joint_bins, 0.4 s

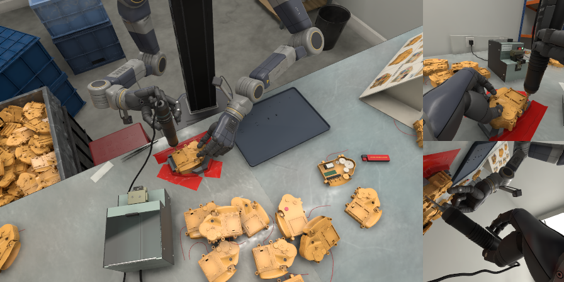R joints 62 2 -26 108 97 -87 -166, 462 -202 179, 95 28 14, -28 96 0, 39, tips 16 21 124, 24 75 126, 7 74 126, -10 43 57, -22 42 52. L joints 28 43 -87 88 24 -20 65, 504 -131 55, 5 -75 -66, -91 24 -34, 13, tips 16 -27 124, 15 -66 126, 6 -43 74, -10 -41 67, -21 -39 60. Torso joints 488. Base. Camera 883 -178 738, -50 11 -86, 28 96 -4

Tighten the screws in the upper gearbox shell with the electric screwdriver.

128 127 128 127 128 128 126 63 128 128 128 128 128 128 128 128 128 128 128 128 128 128 128 128 128 128 128 128 128 128 49 128 128 128 128 128 128 128 128 128 128 128 128 128 128 128 128 128 128 128
